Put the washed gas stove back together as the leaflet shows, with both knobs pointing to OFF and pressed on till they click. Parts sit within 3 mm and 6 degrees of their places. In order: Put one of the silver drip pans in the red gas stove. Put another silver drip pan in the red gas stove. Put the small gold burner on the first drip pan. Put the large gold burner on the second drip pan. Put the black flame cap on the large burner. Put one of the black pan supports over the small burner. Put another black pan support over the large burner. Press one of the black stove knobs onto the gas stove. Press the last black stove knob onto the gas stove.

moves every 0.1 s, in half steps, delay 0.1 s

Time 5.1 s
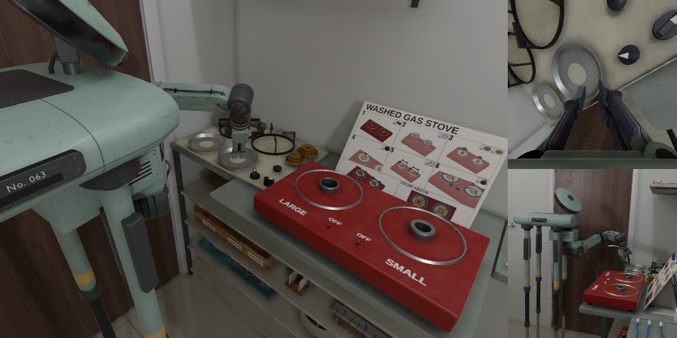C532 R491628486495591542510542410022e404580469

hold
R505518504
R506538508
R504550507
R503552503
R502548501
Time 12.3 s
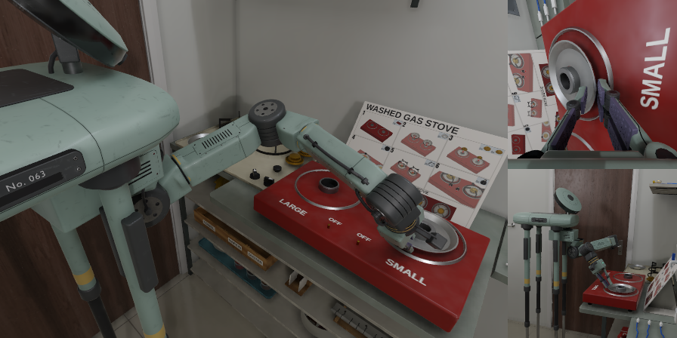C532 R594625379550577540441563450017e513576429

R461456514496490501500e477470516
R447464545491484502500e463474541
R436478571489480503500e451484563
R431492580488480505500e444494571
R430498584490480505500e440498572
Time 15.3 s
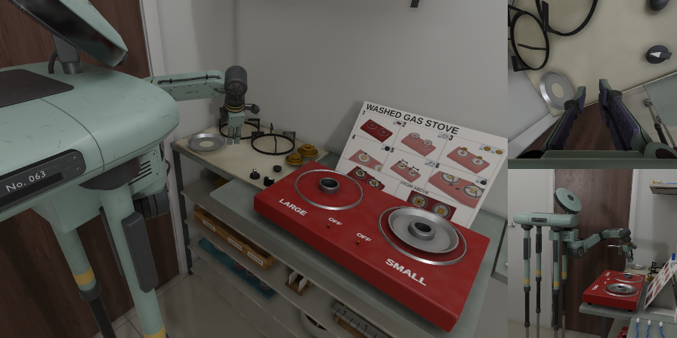C532 R483620500492592538527538412022e400580467

R432518578503478503500e476508489
R435522573503480503500
R453528553503484503500
R475528530503490503500
R490518514504494501500
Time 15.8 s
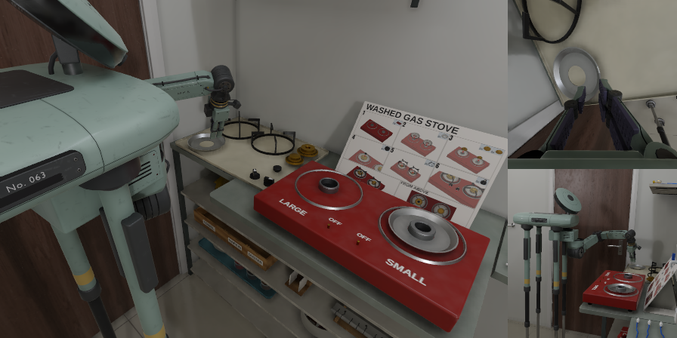C532 R466625519482591536542541419022e393583465

R499506504502498501500
hold
hold
R502520499
R502540499
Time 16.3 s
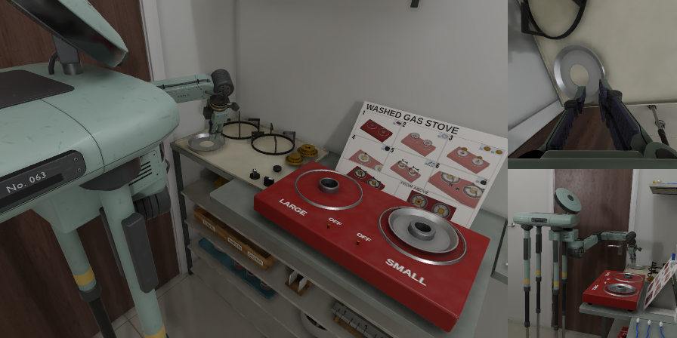C532 R464628521480591537543542420022e393584465

R502550499
R502552499e497518503
R502548499
R500540500
R499526502
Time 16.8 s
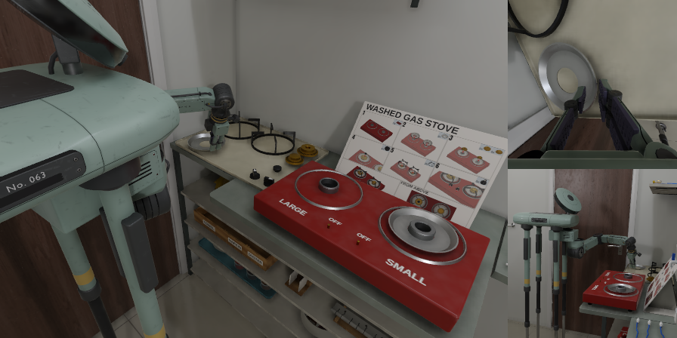C532 R465640521480591537543542420022e393590467

R497514503500500500478
R497506503
hold
hold
hold
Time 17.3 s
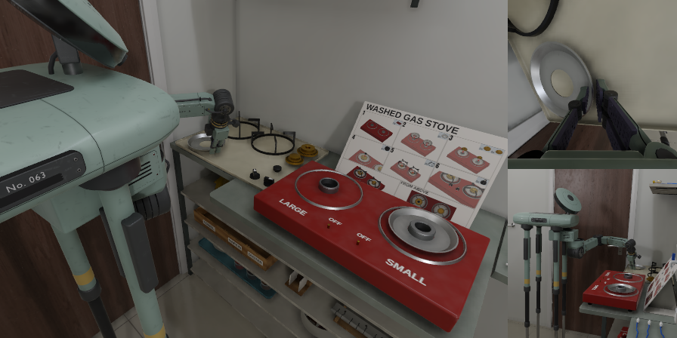C532 R465644521480591537543542420009e392592467

hold
R500502500
hold
hold
R501490498505500504500
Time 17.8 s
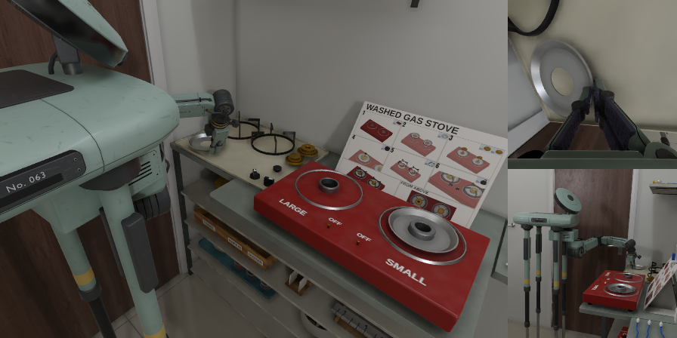C532 R465644521480590538543543421005e392592467

R501478498514500508500
R502464499521500512500
R506454495525502514500
R519444478518510509500
R536442456505518504500
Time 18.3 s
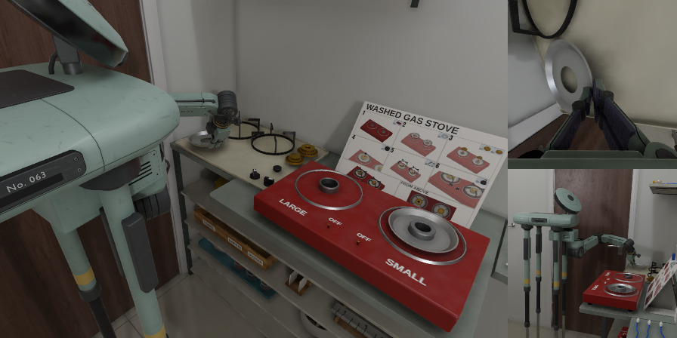C532 R465637521473582551539558428004e394586466

R553454438496524501500e515470498
R565470425492526500500e524476505
R569478418492528500500
R569482418494528500500
R569482418494526498500
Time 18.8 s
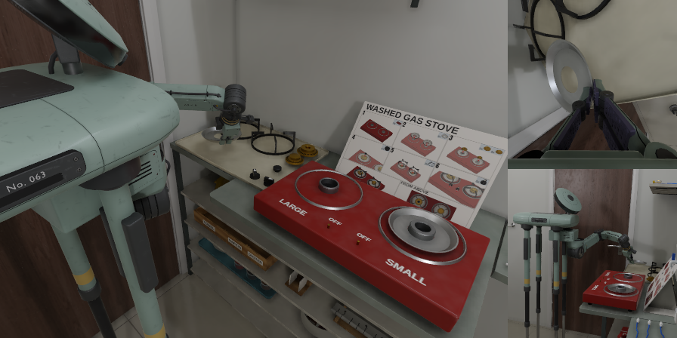C532 R480626503484582555521557421004e399579467

R572482417494528498500e544486515
R570484416496528499500e551482512
R569484418497528497500e552486513
R571484419497528497500e557488512
R571484419499528498500e564484510
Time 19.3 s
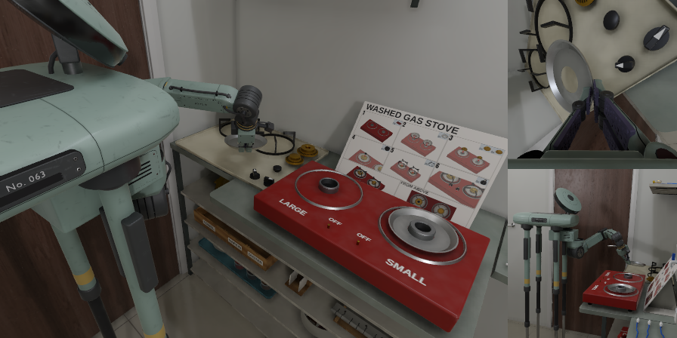C532 R499621480499584554500554416004e412575471

R569484418501528498500e569482507
R569484418501528498500e571482506
R572484417501528498500e579482502
R569484418503526497500e576480497
R570486416503528497500e579480492
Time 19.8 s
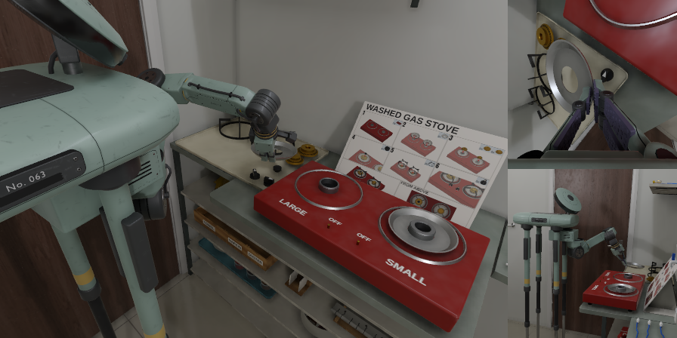C532 R518617458514584552479554419004e432570472

R570488416503528497500e581480488
R571488419505528497500e590500491
R572492417506528495500e598516491
R572498417507528496500e597510482
R563504425507524496500e581494473
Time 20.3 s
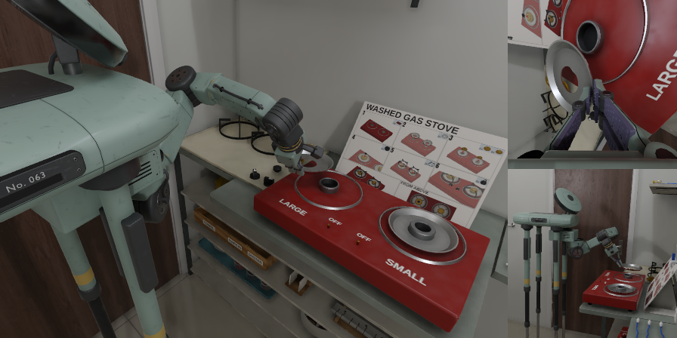C532 R537614434530582550460558429004e457568469

R546514442507520496500e556496479
R528522467505514497500e532502489
R512516487
R503506497
hold
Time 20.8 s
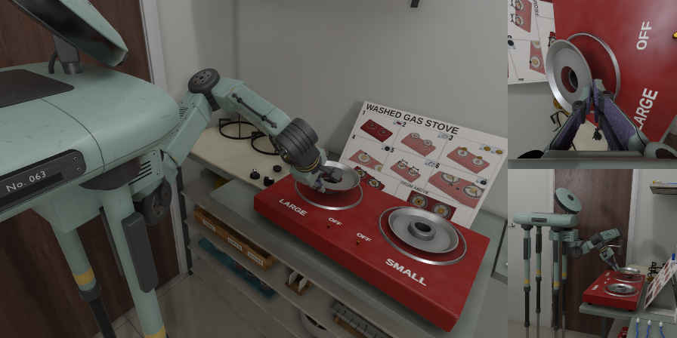C532 R548617421539578549451562439004e471567464

R499500502500502500500
hold
hold
R497512503501500496500
R494526505
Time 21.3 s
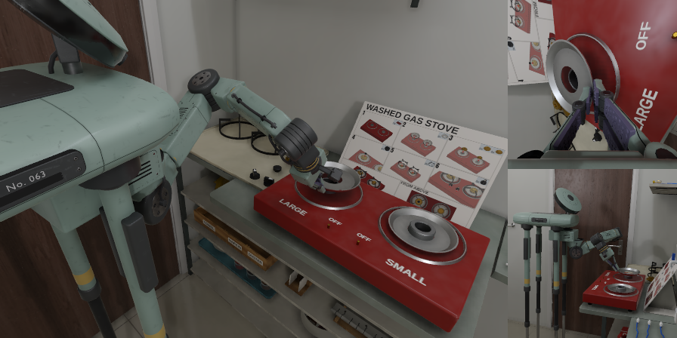C532 R548617421539578548450562439004e470568465

R494530505
R498528501501500498500
R498526499
R500526500
hold
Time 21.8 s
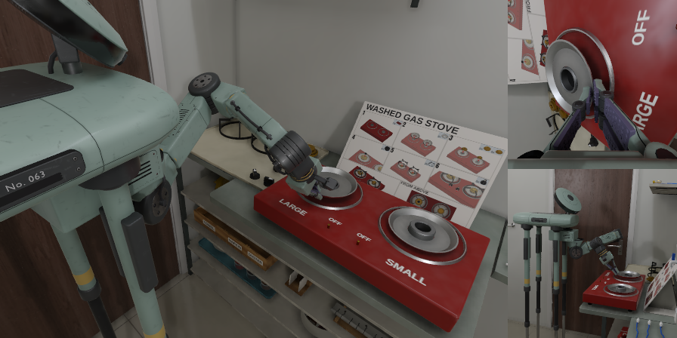C532 R547624422541577549452564440004e470571466

R501504498
hold
hold
R499498502
R499496502502500501511
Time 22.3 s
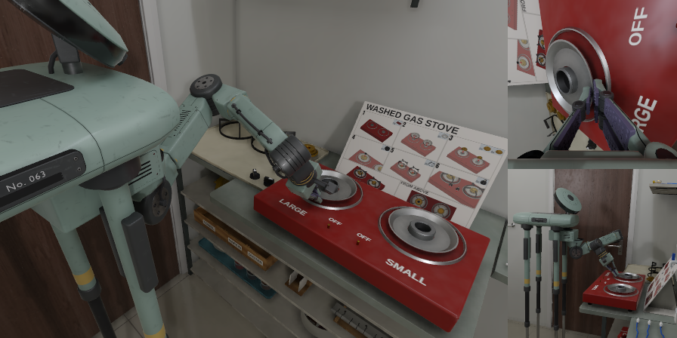C532 R548627422541577549452563440004e471572466

R500494500
hold
R500496500
R499494498
R491478489498498499500
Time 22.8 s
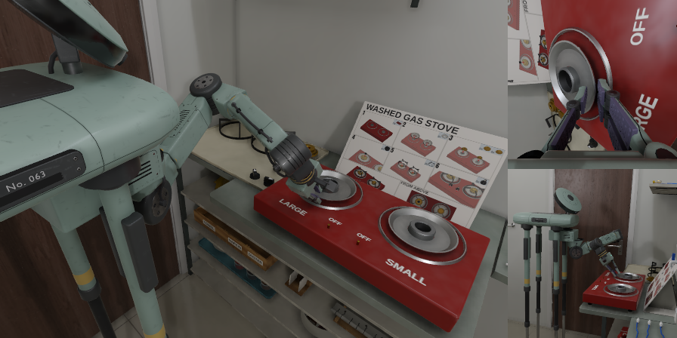C532 R547625422541577549452564440017e471571466

R481462486496496499540
R473454513490488493540
R467460549481480488540e425510530
R462476574475474486539
R459490586475472486500
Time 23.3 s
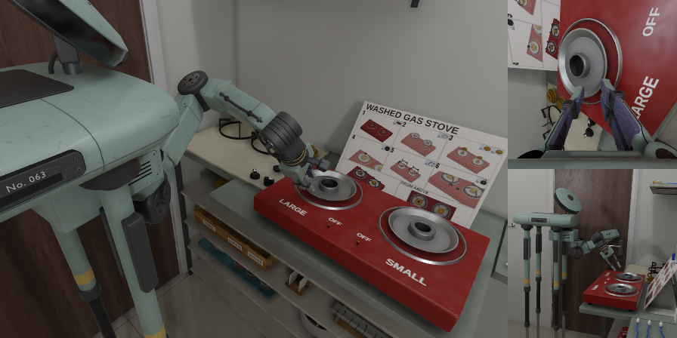C532 R541616427540580545463559429032e462570469

R461498593476472489500
R464502596476472489500
R475506595476472489500
R486510598476470489500e430546511
R498514599477470491500
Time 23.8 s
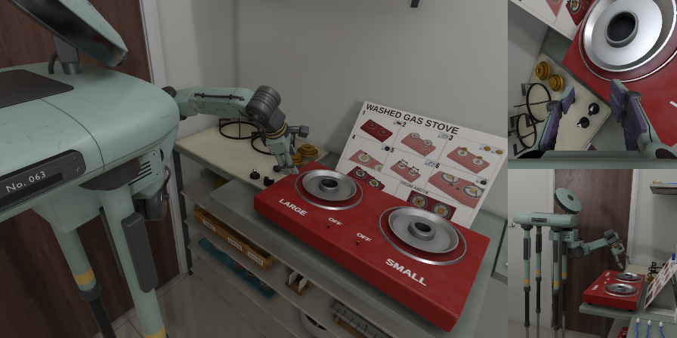C532 R532616453539585536491542410060e436585478

R505514597477472491500
R513516599477470491500
R518518597477470491500
R525520595477470493500
R529520594479470494500e520518504
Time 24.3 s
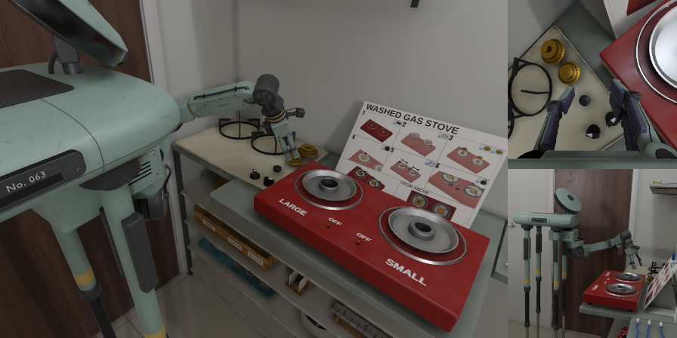C532 R535620480537589526519520404060e429597480

R532520590479470494500e526512503
R531518586481472494500e532512503
R527514566485478496500e529512502
R521512543490484497500e525506501
R513504520496492499500
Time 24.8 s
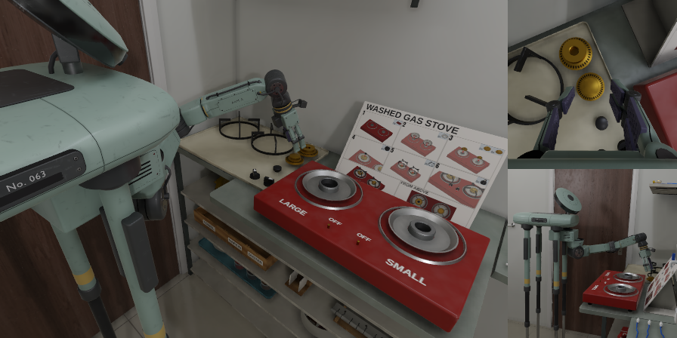C532 R542625502535592518543501410060e436601481

R505500506
hold
hold
R501516498
R501532498
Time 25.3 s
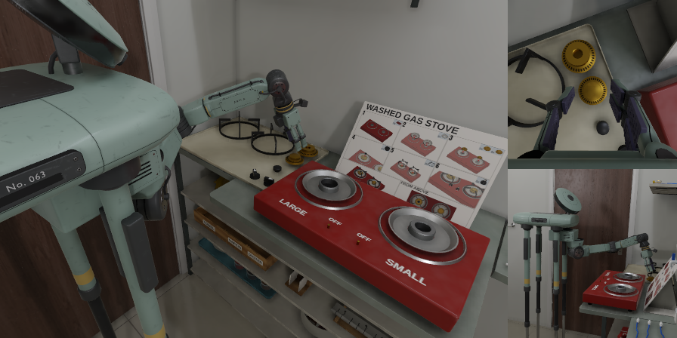C532 R543626504535592518545500411060e438601481

R501540498
R500542500
R500538500
R500532500500500500470
R500518500
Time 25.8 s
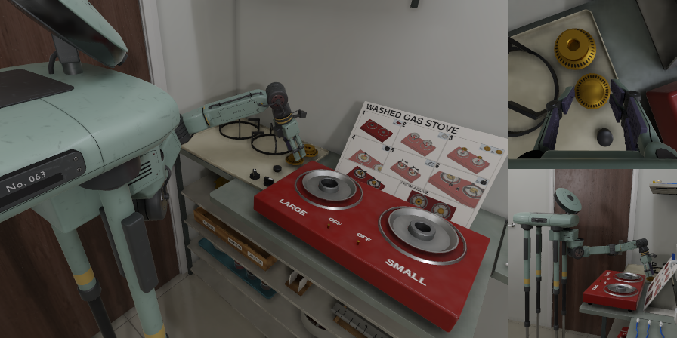C532 R543636503535592518545500411060e436607481

R501508498
hold
R500500500
hold
hold
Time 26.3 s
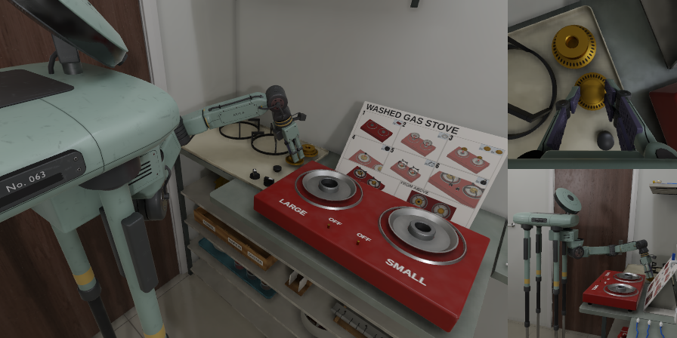C532 R543638503535592518545500411041e436609481

R499478496
R499454489500502500500e504470499
R496432470500504500500e500458500
R494418450500508500500e501458498
R492414433500510500500e503452497
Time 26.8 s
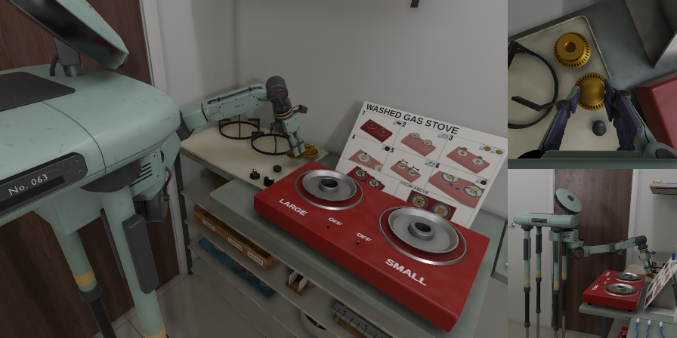C532 R543627499536592517543500410040e436604481

R491428423499510502500e506460495
R502438415499510502500e514464496
R516448409498510499500e526466495
R531458407498510499500e541468493
R544468406499510502500e557470491
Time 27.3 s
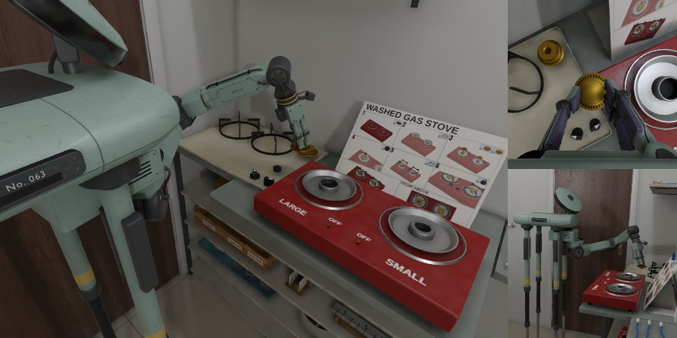C532 R544610476537592513534500406040e439593480

R551478409499510502500e566470488
R558484408500510500500e567476486
R561488409501510498500e570480483
R562490414498510499500e575482478
R564492416498510499500e576484474
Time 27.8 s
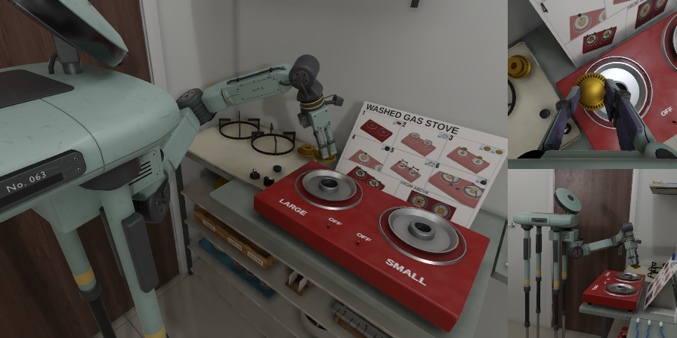C532 R559605451537592510525501403040e457585476

R566496417501510498500e575484470
R570498416501510498500e577484464
R570498416501510498500e579486458
R569498418501510498500e575490455
R569500418501510498500e575492451
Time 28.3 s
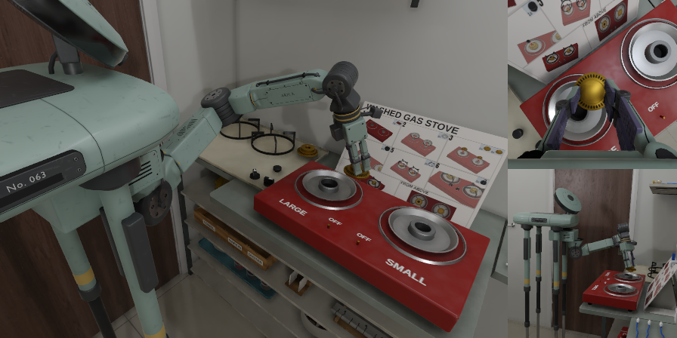C532 R577604428538592507516500401040e478581466

R569502418499510498500e574494446
R569502418499510498500e570496443
R569504420501510498500e568498438
R567508419501510498500e565500433
R569514418501510498500e562506430
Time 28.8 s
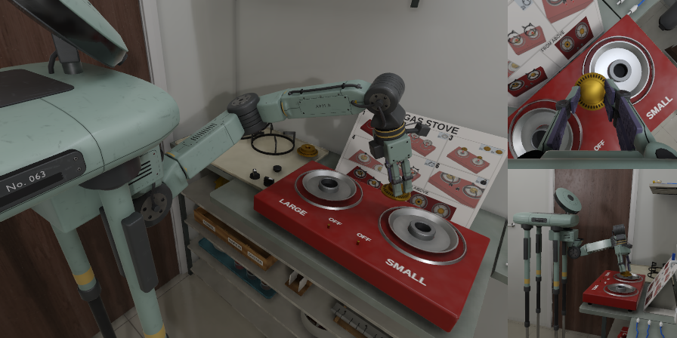C532 R596605406538592503507500400040e499579451

R563518426501508498500e552508436
R547526447499506498500
R527528470499506498500
R511518491
hold
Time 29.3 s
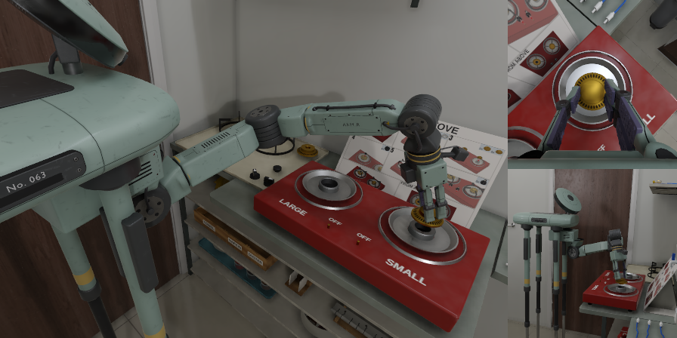C532 R609611391539592500500500400040e511582436

hold
hold
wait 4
R498514501
R495528503
R497534503
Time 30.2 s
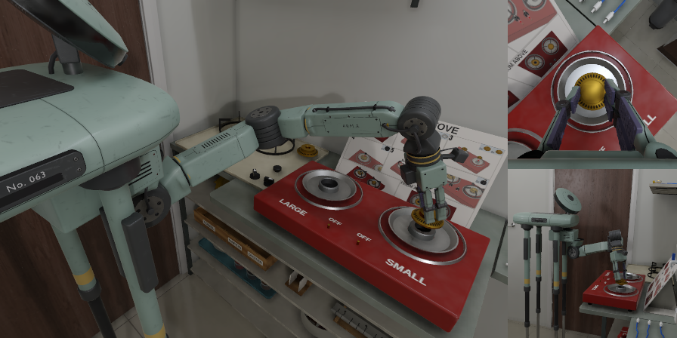C532 R609612391539592500500500400040e511583437

R500528500
R498518499502500501500
hold
hold
R500502500500500500518
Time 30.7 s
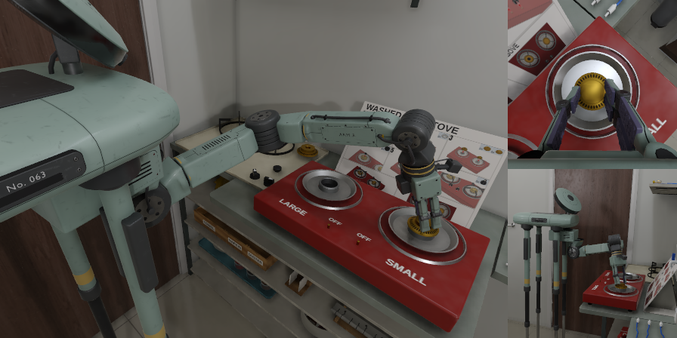C532 R608618391540592500500500400040e511586439

hold
hold
R499496502
R493478504
R482460512500498500515e488474507
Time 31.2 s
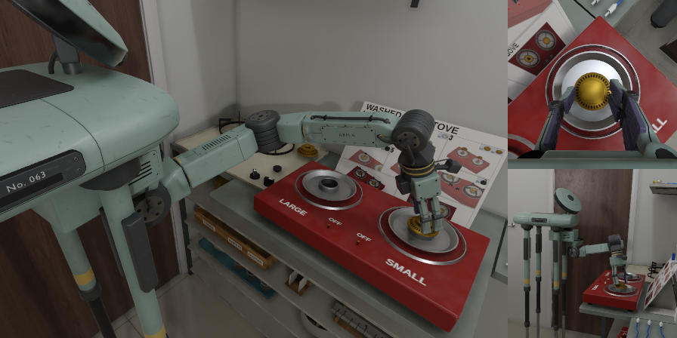C532 R608618391540592500500500400059e511586439

R457452527499492502500e469468527
R432458547499488502500e452476551
R419474556499486502500e441484562
R412488560499486504500e433490566
R408496561499486504500e429496565
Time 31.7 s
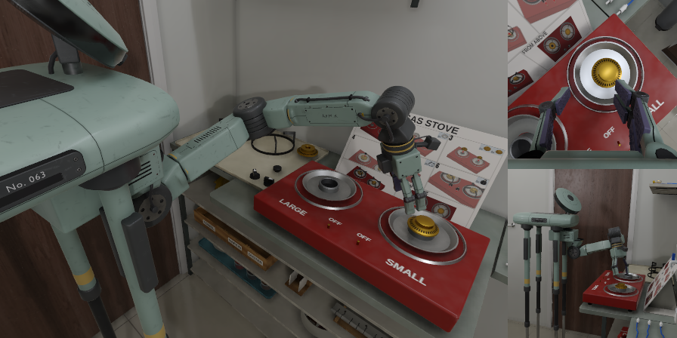C532 R595608400539592503508500400074e501580449

R409498561499486504500e428502561
R410502559499486504500e426504556
R409502561499486504500e421504552
R408502561499486504500e417506549
R410500559499486502500e417508543
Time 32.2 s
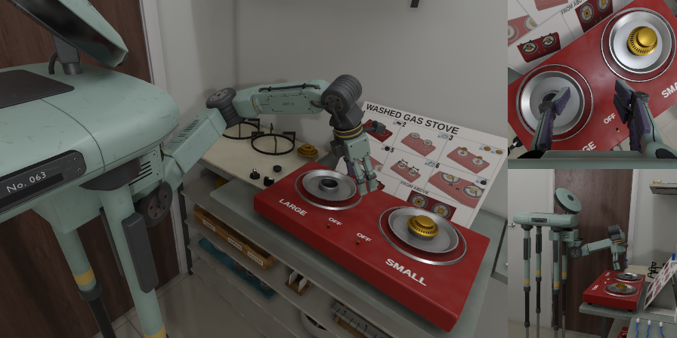C532 R570608417537593507521499402074e480580465

R409500561501486502500e414508538
R409502563501486504500e411510533
R411502564499486504500e409512528
R412504566499486502500
R418504574499486502500e403518518
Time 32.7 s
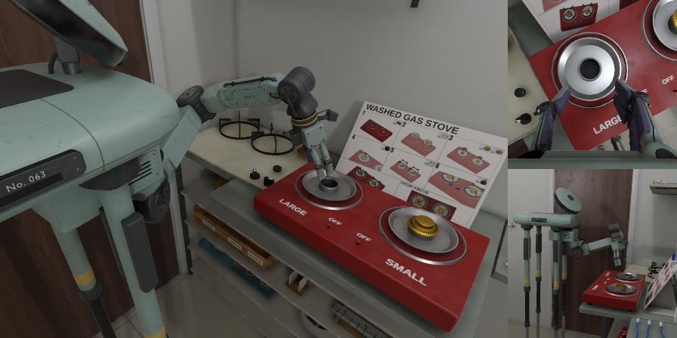C532 R546608433535593512533500406074e456583475

R427506579499486502500e396496506
R437508588499486502500e400496500
R451510592499486502500e423516501
R469516599499486502500e446524501
R486520606502486501500e465522500
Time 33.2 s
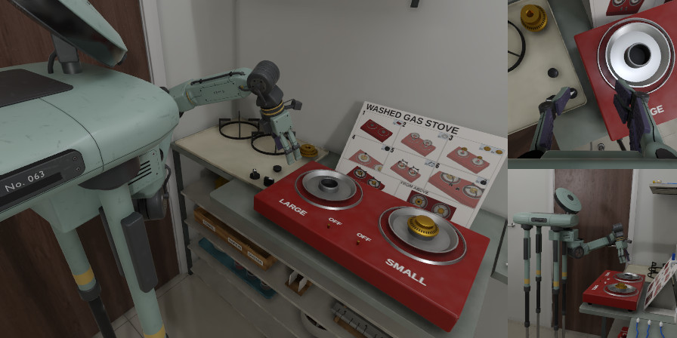C532 R527610456532593516545499411074e430587478

R506520604502486501500e487518502
R523522602502484501500e507514504
R539524597502486499500e526510505
R548524593502486499500e540506505
R558524587502486499500e553504505
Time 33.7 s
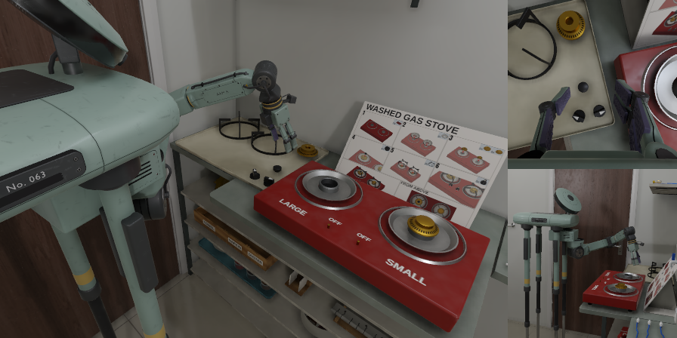C532 R530615484530593520557500418074e428591479

R565524583502486499500e562504503
R570524583503486497500e570504502
R570522581503486497500e573504498
R569522578503486497500e576504495
R566522573505486497500e577502491
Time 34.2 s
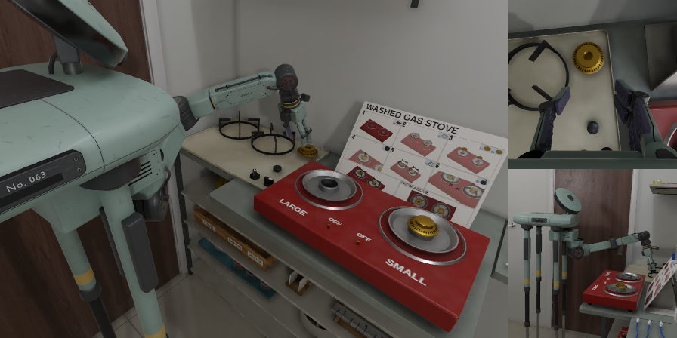C532 R546622507527593524567500426074e445593479

R554516557505490497500
R538510540503494497500
R519504520502496499500
hold
hold
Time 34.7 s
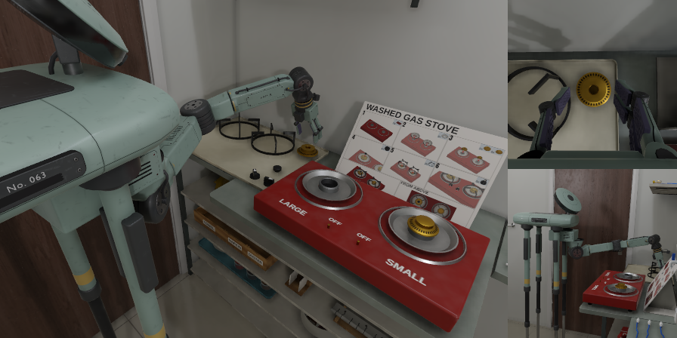C532 R558626521526593528573500432074e459594477

hold
hold
hold
R502500499
hold
R502500499
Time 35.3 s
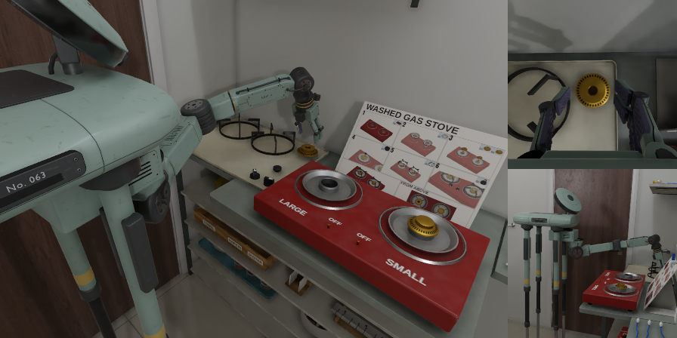C532 R559626521526592528573500432074e459594477

hold
hold
hold
R500516500
R500532500
R500542500
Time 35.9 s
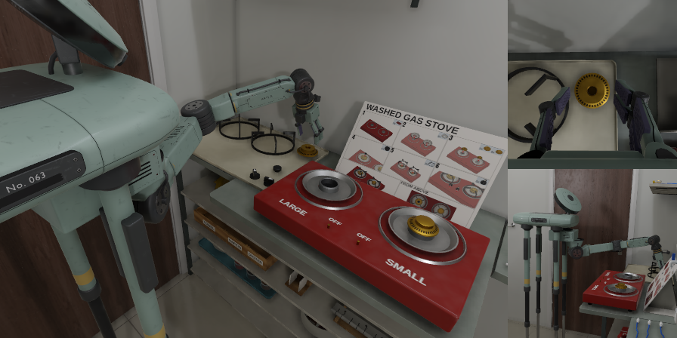C532 R559628521526592528573500432074e460594477

R499542498
R499538498
R500532500500500500470
R499520502
R500510500
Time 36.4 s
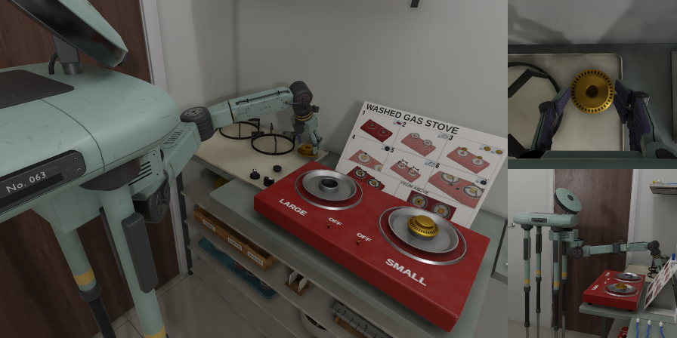C532 R559638521526592528573500432072e458600478

hold
hold
hold
hold
hold
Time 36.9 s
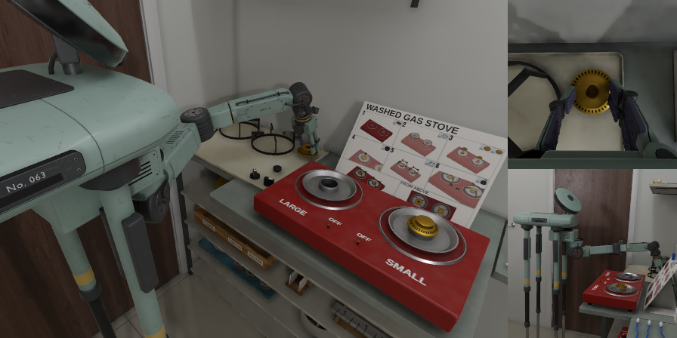C532 R559639520526592528573500432054e458601478

R499478498e501482498
R496456491500502500500e499470498
R485430473500506500500e484464499
R473418455500510500500e470464502
R465424440500512500500e458468502
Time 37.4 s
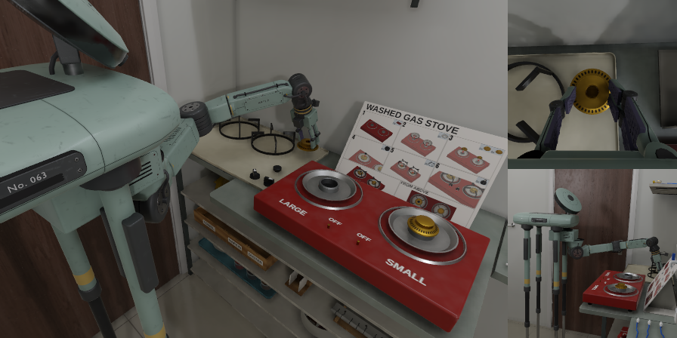C532 R556628516527592527571500430054e456596478

R460438428498512501500e454472501
R457444419498512501500e452476501
R455448416499510502500e454478499
R452454413499512502500e457478498
R453460411498512501500e457486498
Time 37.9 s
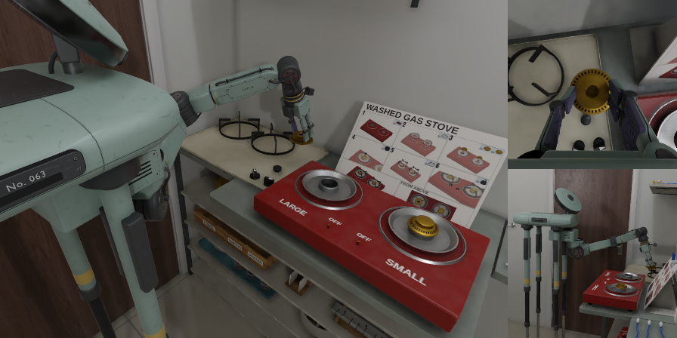C532 R545612496529592525563500423054e444589478

R457462411498512499500e466484496
R460462409500512500500e474480495
R467464405499512502500e485478494
R478466402498512501500e500478494
R495468401498510499500e517474492
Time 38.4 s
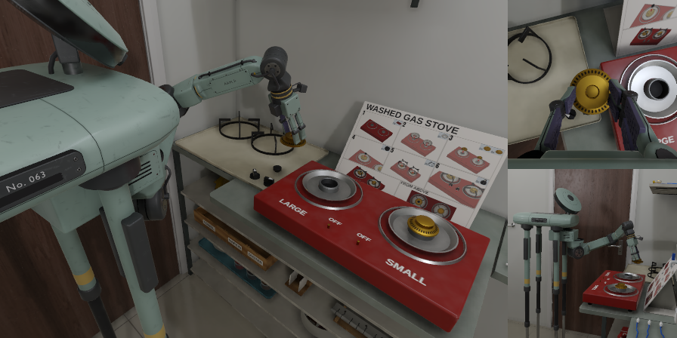C532 R535602471532593521554500416054e435584477

R514470400500512500500e534470491
R543480408500512500500e562470489
R566490421500512500500e579474485
R580504433498512499500e584484485
R583516443499512498500e582496484
